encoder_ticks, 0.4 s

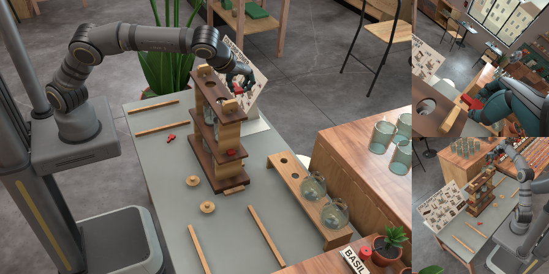R joints 55 32 29 62 11 60 -30, 541 -253 430, 1 16 -99, 100 -7 0, 21, tips 13 23 104, 19 55 105, 3 56 105. Torso joints 576. Base. Camera 173 -1024 1011, 24 70 -67, 94 -34 -3
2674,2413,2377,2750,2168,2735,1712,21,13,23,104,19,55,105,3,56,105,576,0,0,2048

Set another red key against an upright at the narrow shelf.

2740,2463,2394,2833,2205,2666,1566,6,16,45,97,17,40,100,4,49,102,576,0,0,2048
